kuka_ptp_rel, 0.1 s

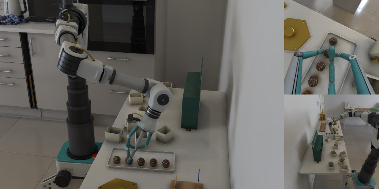R joints 80 75 -100 88 83 -94 -70, 389 -637 19, -40 -17 -90, 5 98 -21, 41, tips 0 -35 200, 3 2 198, 37 -21 137. Torso joints 355. Base. Camera 552 -1852 879, -9 90 -42, 100 10 0

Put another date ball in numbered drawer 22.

PTP_REL {A1 0.47, A2 0.33, A3 0.29, A4 0.59, A5 0.05, A6 -0.77, A7 0.16}
GRIP(38.2)
